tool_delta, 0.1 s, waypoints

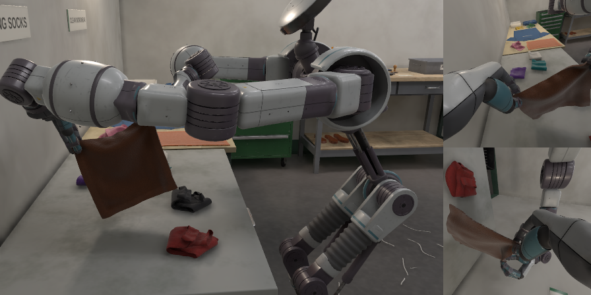R -211 277 1161, -85 50 -20, 23 0 -97, 0, tips 22 51 152, 30 72 154, 6 68 152. L -399 344 1097, 35 93 13, 35 0 -94, 0, tips 22 -50 152, 30 -69 154, 6 -66 153. Base. Camera 1394, 0 30 95, 100 -1 0

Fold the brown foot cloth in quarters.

R506509503502497501500t501508497i500492497m500500500 L497502495498494504500t501488496i500508497m500501499 B500500500
